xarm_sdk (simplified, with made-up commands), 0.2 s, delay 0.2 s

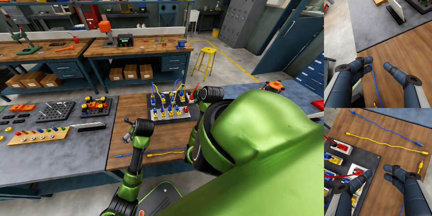R 318 -552 210, 0 -43 -90, -100 6 -2, 24, tips 0 -21 145, 12 20 147, -12 20 147. L 457 -67 139, 35 57 -74, 58 -76 -31, 24, tips 0 21 146, 12 -19 146, -12 -20 147. Base. Head -38 48. Camera 95 -51 732, 52 -41 -75, -61 -79 0
right.set_servo_cartesian([317.5, -552.1, 209.6, -178.5, -25.7, -94.0])
right.set_gripper_position(165)
right.move_thumb(0.0, -21.5, 145.4)
right.move_index(11.5, 20.0, 146.5)
right.move_middle(-11.5, 20.1, 146.6)
left.set_servo_cartesian([457.3, -66.7, 139.1, -157.4, -36.6, 23.3])
left.set_gripper_position(160)
left.move_thumb(0.0, 21.0, 145.7)
left.move_index(11.5, -19.5, 146.3)
left.move_middle(-11.5, -20.2, 146.5)
base.move(0.0, 0.0, 0.0)
head.move(-37.7, 48.4)

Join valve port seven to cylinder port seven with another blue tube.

right.set_servo_cartesian([223.5, -553.7, 109.7, -193.3, -29.2, -91.4])
right.set_gripper_position(166)
right.move_thumb(0.0, -21.9, 145.5)
right.move_index(11.5, 20.3, 146.6)
right.move_middle(-11.5, 20.6, 146.7)
left.set_servo_cartesian([442.7, 3.6, 89.7, -143.0, -51.1, 16.8])
left.set_gripper_position(162)
left.move_thumb(0.0, 21.5, 145.8)
left.move_index(11.5, -19.6, 146.3)
left.move_middle(-11.5, -19.9, 146.4)
base.move(-0.1, -0.2, 0.0)
head.move(-37.6, 48.4)
